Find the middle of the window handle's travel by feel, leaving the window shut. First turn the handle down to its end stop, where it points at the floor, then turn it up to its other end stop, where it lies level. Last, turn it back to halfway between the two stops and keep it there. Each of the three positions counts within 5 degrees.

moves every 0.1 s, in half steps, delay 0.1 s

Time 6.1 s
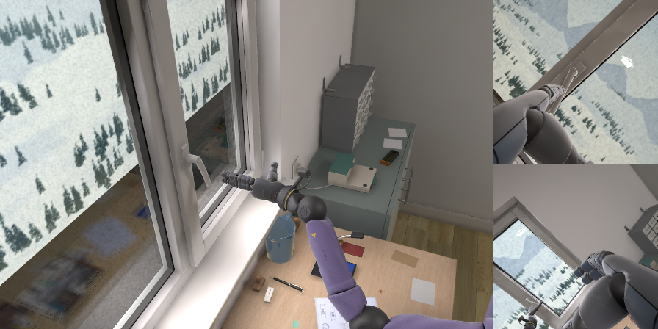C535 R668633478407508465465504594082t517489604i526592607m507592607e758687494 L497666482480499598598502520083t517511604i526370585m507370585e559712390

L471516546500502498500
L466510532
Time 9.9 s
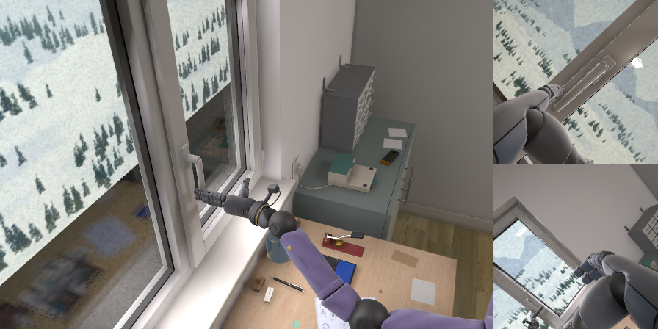C535 R668633478407508465465504594082t517489604i526592607m507592607e758687494 L478676479476500597597501524083t517511604i526370585m507370585e558708391

L520494527e505488520
L528492536500506500500i500502503m500502503
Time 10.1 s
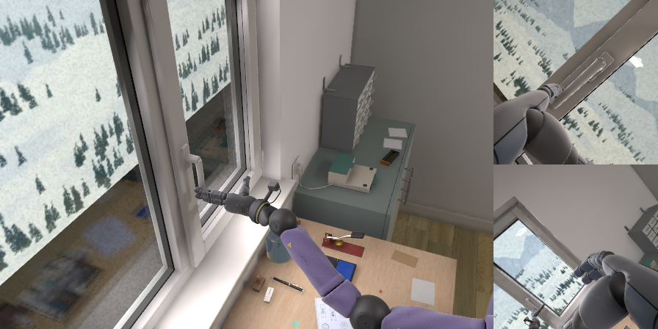C535 R668633478407508465465504594082t517489604i526592607m507592607e758687494 L479676480476500597597501524083t517511604i526369583m507369583e559707393

L535486544500512502500i500506508m500506508
L541478547500516504500i500512514m500512514
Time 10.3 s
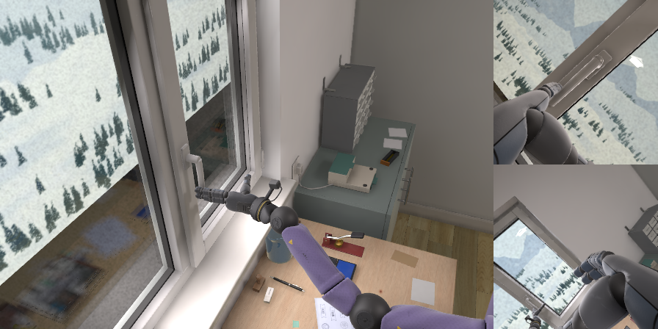C535 R667632477407508465465504594082t517489604i526592607m507592607e758687494 L480676482476500597597500524083t517511604i526365578m507365578e559706394

L543468545500520506500i500512514m500512514
L545458541501522510500i500512514m500512514
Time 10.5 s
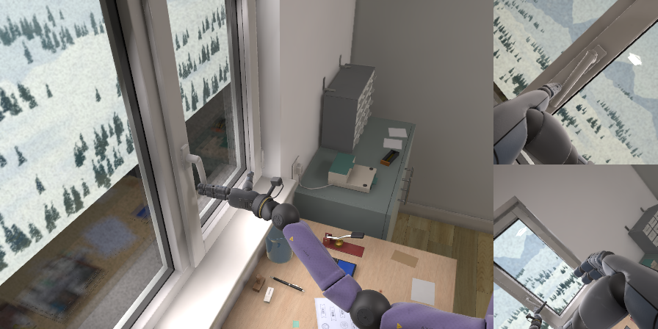C535 R667633477407508465465504594082t517489604i526592607m507592607e758688494 L482676486479500598598499521083t517511604i526366579m507366579e560705396

L544450533501522512500i500513513m500513513
L542444525503522514500i500511511m500511511
